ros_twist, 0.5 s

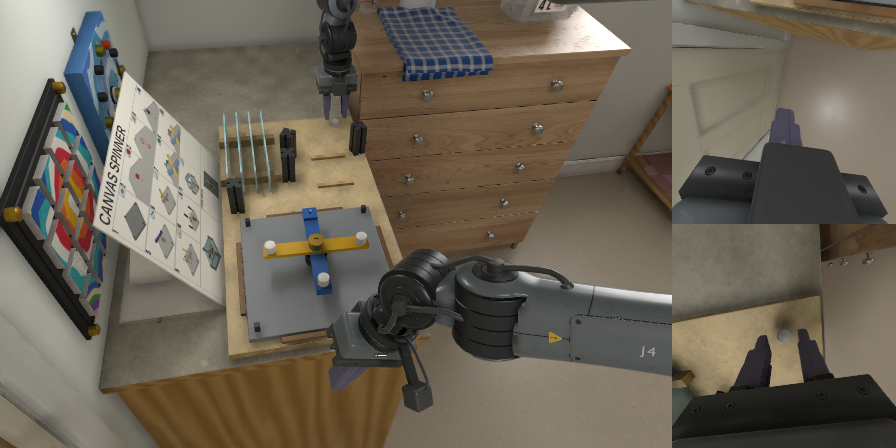R 148 -501 860, 0 0 -100, -100 0 0, 35. L 294 250 966, 38 0 -93, -93 0 -38, 0. Base. Camera 373 506 1572, -16 -65 -74, -98 19 4

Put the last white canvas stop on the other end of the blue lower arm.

right_twist: {linear: {x: 0.000, y: -0.001, z: -0.047}, angular: {x: 0.00, y: 0.00, z: -0.01}}
right_gripper: {position: 0.035}
left_twist: {linear: {x: 0.000, y: 0.000, z: 0.000}, angular: {x: 0.00, y: 0.00, z: 0.00}}
left_gripper: {position: 0.000}
cmd_vel: {linear: {x: 0.000, y: 0.000}, angular: {z: 0.000}}
